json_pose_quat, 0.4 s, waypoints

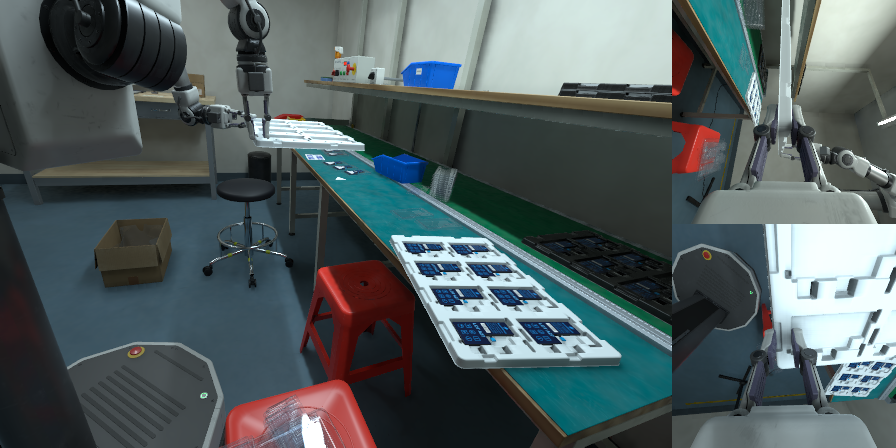R 362 -217 988, 5 -5 -100, 72 -69 7, 19. L 593 9 976, 22 -98 0, 0 0 100, 14. Camera -228 -709 1104, 83 38 -41, 45 -89 8
{"right": {"position": [0.362, -0.217, 0.988], "rotation": [0.031, 0.920, 0.391, 0.016], "gripper": 0.019}, "left": {"position": [0.593, 0.009, 0.976], "rotation": [0.701, 0.704, 0.078, 0.075], "gripper": 0.014}}

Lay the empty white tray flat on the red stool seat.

{"right": {"position": [0.362, -0.217, 0.882], "rotation": [0.033, 0.919, 0.393, 0.016], "gripper": 0.016}, "left": {"position": [0.593, 0.009, 0.870], "rotation": [0.702, 0.704, 0.078, 0.075], "gripper": 0.010}}
